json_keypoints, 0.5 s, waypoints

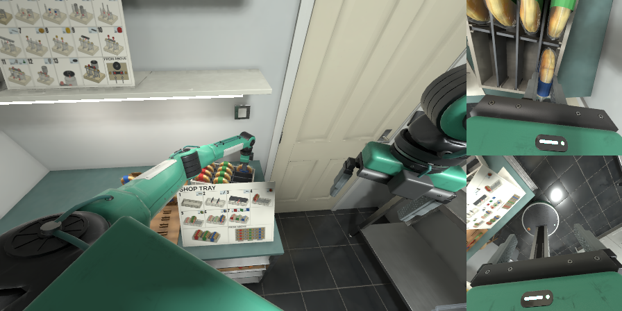R 403 -132 524, 0 0 -100, 0 -100 0, 110. L 756 265 92, -1 -1 -100, 97 26 -2, 22. Base. Head 26 43. Camera 132 36 810, 65 32 -68, 44 -90 0
{"right": {"points": [403.4, -131.9, 644.3, 403.2, -66.9, 524.3, 403.1, -196.9, 524.3]}, "left": {"points": [757.3, 265.7, 211.7, 775.9, 270.0, 91.4, 735.6, 259.3, 92.0]}, "base": [0.0, 0.0, 0.000], "head": [0.455, 0.750]}

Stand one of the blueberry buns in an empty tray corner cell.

{"right": {"points": [404.1, -132.3, 645.1, 403.8, -67.3, 525.1, 403.7, -197.3, 525.1]}, "left": {"points": [757.0, 265.6, 205.7, 780.9, 271.3, 85.4, 730.6, 258.0, 86.0]}, "base": [0.2, -0.5, 0.000], "head": [0.453, 0.749]}
